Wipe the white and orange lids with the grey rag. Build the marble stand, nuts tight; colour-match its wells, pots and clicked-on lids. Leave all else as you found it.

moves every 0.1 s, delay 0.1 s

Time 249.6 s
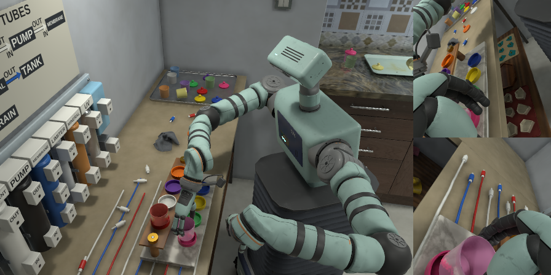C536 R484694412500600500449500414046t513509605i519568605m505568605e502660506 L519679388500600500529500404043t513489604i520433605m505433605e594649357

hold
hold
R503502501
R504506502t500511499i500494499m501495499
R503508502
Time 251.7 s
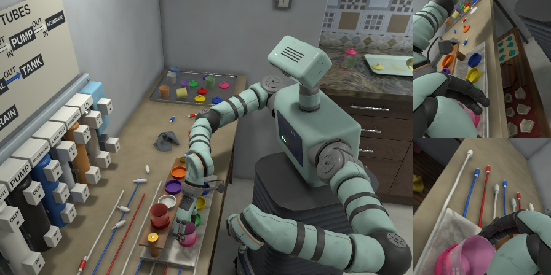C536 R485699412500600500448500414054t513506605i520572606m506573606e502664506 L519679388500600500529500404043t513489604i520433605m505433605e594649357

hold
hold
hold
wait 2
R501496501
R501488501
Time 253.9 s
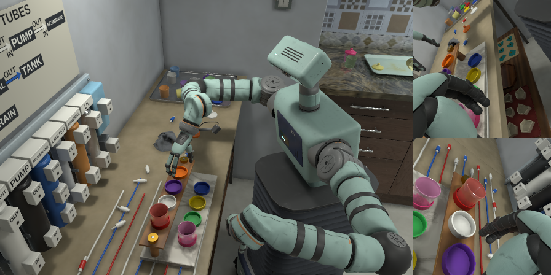C536 R479675459500600499433499426075t512496605i520583606m505584606e490651548 L519679388500600500529500404043t513489604i520433605m505433605e594649357

R496504554501506500500
R496503554501506500500
R496503554501507499500
R497504554501507499500
R497504554501506500500
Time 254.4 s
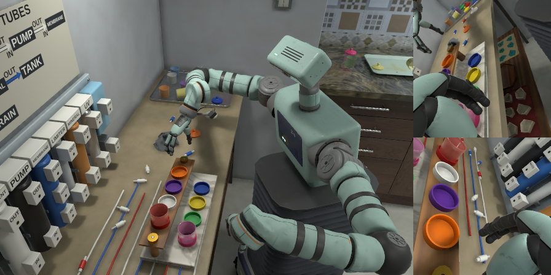C536 R476677485500600499425500433075t512496605i520583606m505584606e496651576 L519679388500600500529500404043t513489604i520433605m505433605e594649357

R497504553500506500500
R497504553500507499500
R497503553501507499500
R497503553501506500500
R498503553501506500500
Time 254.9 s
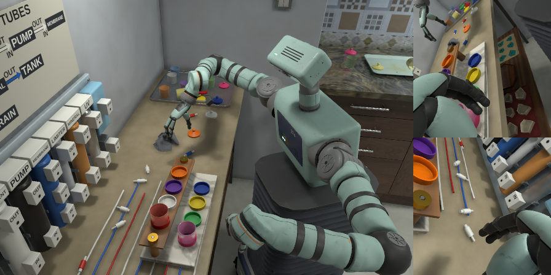C536 R474679514500600499417500444075t512496605i520583606m505584606e514648601 L519679388500600500529500404043t513489604i520433605m505433605e594649357

R498503553500507500500
R498503553500507500500
R499503553501506500500
R499503552501506500500
R499503552500507500500
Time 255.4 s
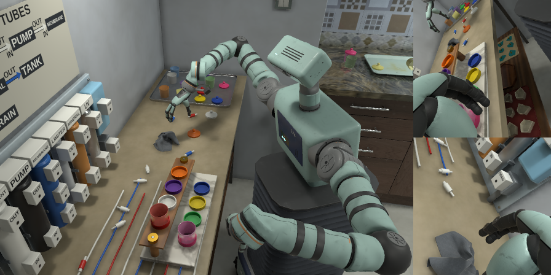C536 R473682546500600500411500455075t512496605i520583606m505584606e541632614 L519679388500600500529500404043t513489604i520433605m505433605e594649357

R499503553500507500500
R499502553500506500500
R499502553501506500500
R500503553501506500500
R500503552501506500500
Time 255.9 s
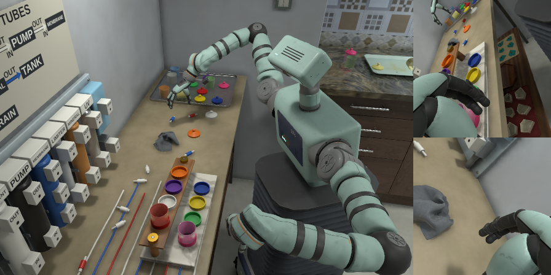C536 R471684575500600500406500466075t512496605i520583606m505584606e557618611 L519679388500600500529500404043t513489604i520433605m505433605e594649357

R500503552501507500500
R501503552501507500500
R501503553501506500500
R501503553501506500500
R501503552500506500500
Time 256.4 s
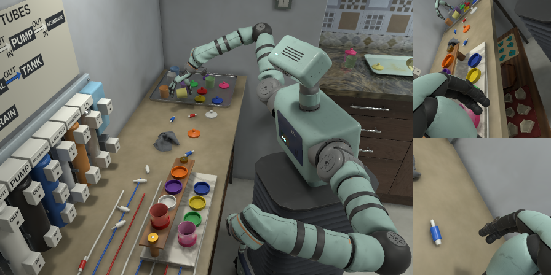C536 R471687604500600500402500478075t512496605i520583606m505584606e562619613 L519679388500600500529500404043t513489604i520433605m505433605e594649357

R501503552500506500500
R501503552501507500500
R502503552501507500500
R502503552501506500500e490517506
R502504551501506500500e487521507
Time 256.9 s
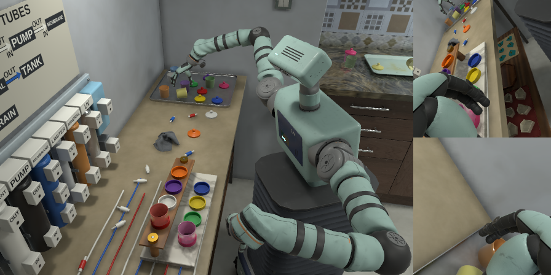C536 R471689631500600499401500489075t512496605i520583606m505584606e560625615 L519679388500600500529500404043t513489604i520433605m505433605e594649357

R501506549501506500500e483520505
R501509544501506500500e479518503
R501512531501505500500e481514501
R500512516e487511500
R500506506e494507500
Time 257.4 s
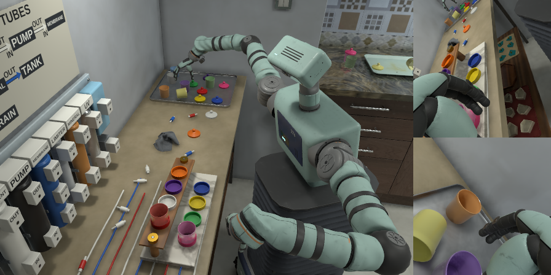C536 R472694658500600499400500501075t512496605i520583606m505584606e552635618 L519679388500600500529500404043t513489604i520433605m505433605e594650357

hold
hold
hold
hold
R501499499
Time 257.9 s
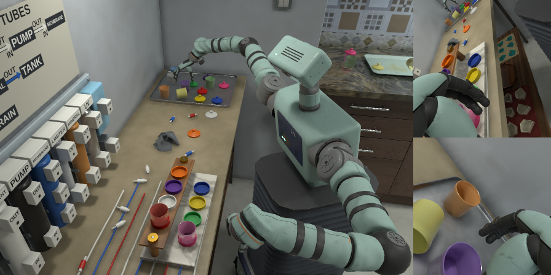C536 R472696660500600500400500501075t512496605i520583606m505584606e550637618 L519679388500600500529500404043t513489604i520433605m505433605e594649357

R501501499t500505500i500495500m500495500
R502504499t500511500i500490500m500490500
R502508498t500511500i500490500m500489500
R501510499t500510500i500490500m500489500
R501509499t500502500i501500500m500499500
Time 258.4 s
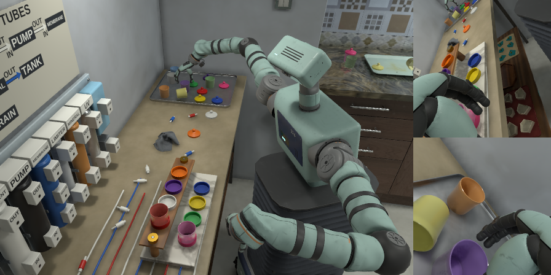C536 R472700660500600500400500501055t513506605i520573606m505574606e550637618 L519679388500600500529500404043t513489604i520433605m505433605e594649357

R501505499t500507500i500498500m500497499
R501502500t500499500i500497500m500497500
R501500500t500501500i500499500m500497500
Rt500505500i500498500m500497500
Rt501511499i500498500m500496499
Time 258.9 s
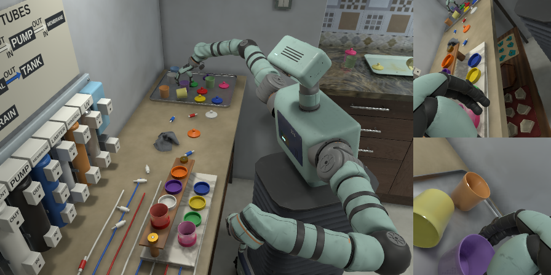C536 R472703660500600500400500501048t513509605i520570606m505569605e549639618 L519679388500600500529500404043t513489604i520433605m505433605e594649357

R501498499i500497500
Rt501511499i500494499m500494499
Rt500510499m500493499
hold
Ri499494500
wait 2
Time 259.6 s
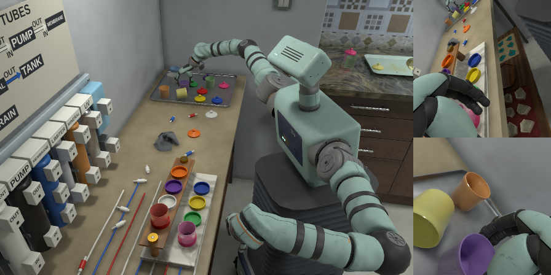C536 R472703660500600500400500501046t513511605i520570605m505569605e549639618 L519679388500600500529500404043t513489604i520433605m505433605e594649357

hold
hold
R502498498
R502498497
hold
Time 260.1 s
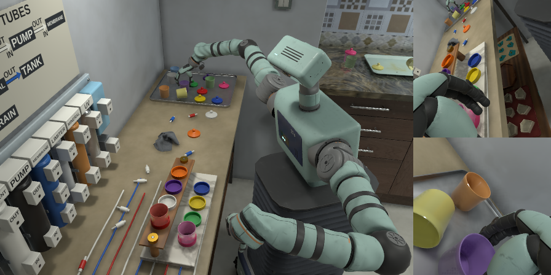C536 R472703660500600500400500501046t513510605i520570606m505569605e550639618 L519679388500600500529500404043t513489604i520433605m505433605e594649357

hold
R502488499
R501477498
R501468492
R502464485500499500500
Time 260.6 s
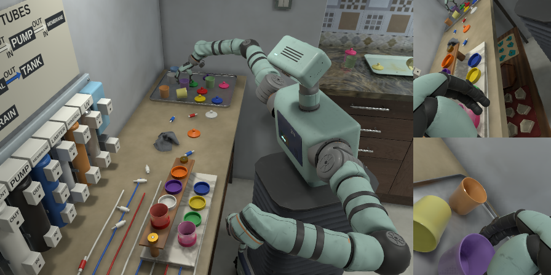C536 R472698659500600500400500501046t513510605i520570606m505569605e552639619 L519679388500600500529500404043t513489604i520433605m505433605e594649357

R502468473500498500500
R501475462500497500500
R500483453500496500500
R501491448500496500500e517499500
R501495445499496500500e513500500
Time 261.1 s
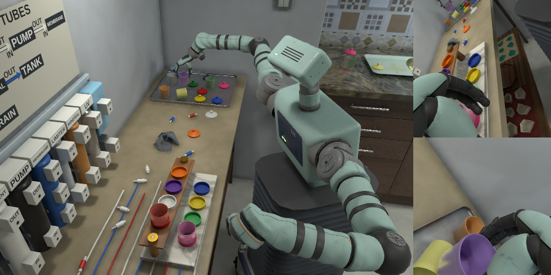C536 R472684642500600501400500497046t513510605i520569606m505569605e563637620 L519679388500600500529500404043t513489604i520433605m505433605e593649357

R500495444498496500500e508497499
R501496445499496500500e503496499
R501497445499495500500e500497499
R501497444498495500500e494496499
R501497444499496499500e492497500
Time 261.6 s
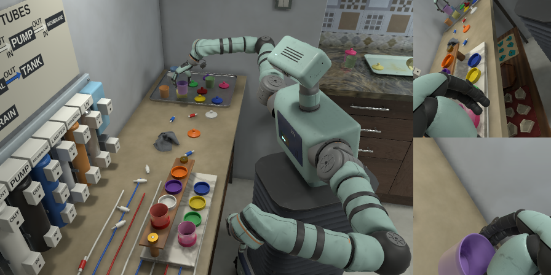C536 R472682616500600501400500491046t513510605i520569606m505569605e568636619 L519679388500600500529500404043t513489604i520433605m505433605e593650357

R501496445499496499500
R501496445499495500500
R501497445499495500500
R501497446499496500500
R501496446499496500500
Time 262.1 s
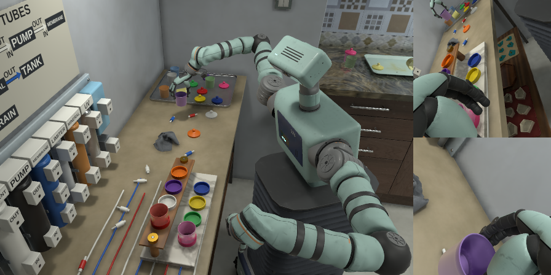C536 R472680582500600501402500482046t513510605i520569606m505569605e561633618 L519679388500600500529500404043t513489604i520433605m505433605e593649357

R501496446499496500500
R501496446499496500500
R501495447499496500500
R501495447499496500500
R501496446499496500500
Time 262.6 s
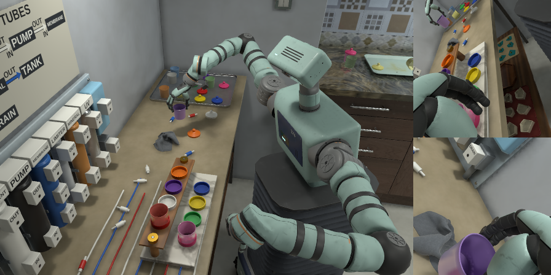C536 R472679552500600501403500475046t513510605i520569606m505569605e543631614 L519679388500600500529500404043t513489604i520433605m505433605e594649357

R501496446499496500500e456493475
R501495447500496500500e457492471
R501495446500496500500
R501496446499496500500
R501495447499495501500
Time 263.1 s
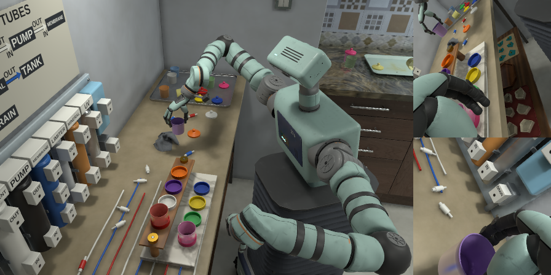C536 R472677521501600501405501468046t513510605i520569606m505569605e519628600 L519679388500600500529500404043t513489604i520433605m505433605e594649357

R501495447499495501500
R501496447499496500500
R501496448499496500500
R501495448499496500500
R501495447500496501500e484495451
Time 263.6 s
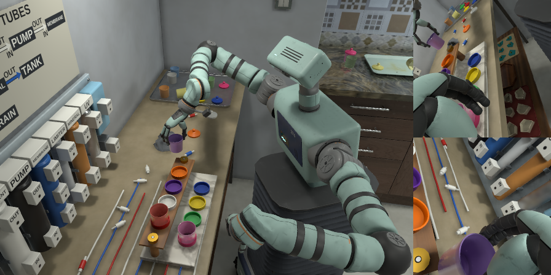C536 R472675491501600500408501460046t513510605i520569606m505569605e502626575 L519679388500600500529500404043t513489604i520433605m505433605e594649357

R501496447500496501500
R500496448499496500500
R500498450499496500500
R500502454499497501500
R500507468499498501500
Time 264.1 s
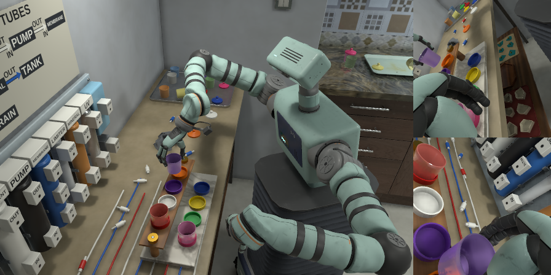C536 R472674461501600501411501454046t513510605i520569606m505569605e496624547 L519679387500600500529500404043t513489604i520433605m505433605e594649357

R500510483499498501500
R499507494
hold
R501498502499500500500
R501498502
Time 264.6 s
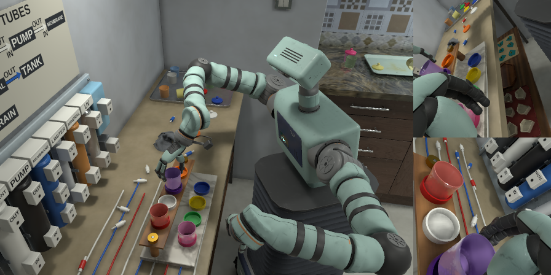C536 R472678451500600501413500451046t513510605i520569606m505569605e495628537 L519679388500600500529500404043t513489604i520433605m505433605e594649357

hold
hold
R500498502
R500498503
R500499503
hold
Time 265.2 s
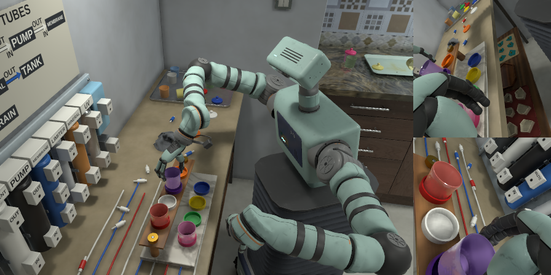C536 R472678451500600500413500451046t513510605i520569606m505569605e495628538 L519679388500600500529500404043t513489604i520433605m505433605e594649357

hold
hold
R502502502
R503506503501500500500
R502509503
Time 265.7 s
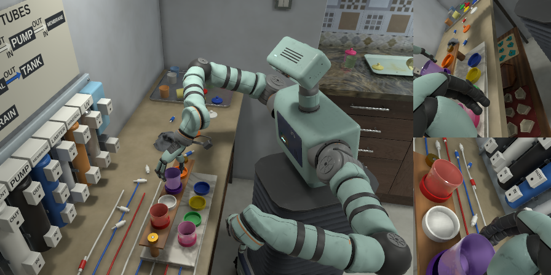C536 R472679452500600500413500451046t513510605i520569606m505569605e494628538 L519679388500600500529500404043t513489604i520433605m505433605e594649357

R501510502
R501508502
R501504501
R501501501
hold
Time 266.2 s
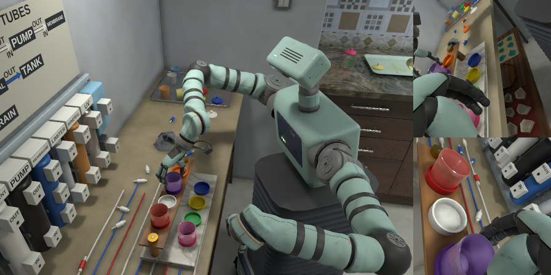C536 R472684452500600501413501451046t513510605i520569606m505569605e494630538 L519679388500600500529500404043t513489604i520433605m505433605e594649357

hold
Rt500508499i500496500m500495499
Rt500503500i500499500m500498500
Rt500499500i500501500m500501500
Rt500499500i500502500m500502500
Rt500498500i500502500m500502500
Rt500498500i500503500m500503500
Rt500494500i500506500m500506500
Rt500494500i500505500
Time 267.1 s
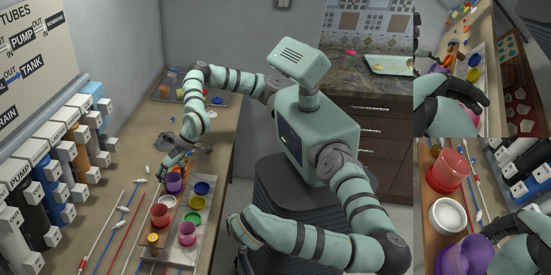C536 R472684452500600501413501451052t512507605i520573606m505572605e494631538 L519679388500600500529500404043t513489604i520433605m505433605e594649357

Ri500503500m500504500
hold
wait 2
R501496501
R501488502
R501478502
